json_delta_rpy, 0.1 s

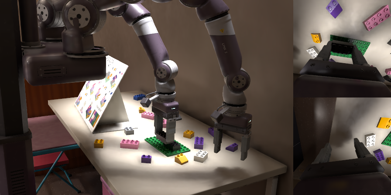R 418 -440 70, 1 0 -100, -43 90 0, 72. L 322 -219 62, 0 0 -100, -2 100 0, 62. Base. Camera -235 -1084 481, 47 84 -27, 87 -48 2

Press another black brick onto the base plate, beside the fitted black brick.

{"left": {"grip": 0.56}}
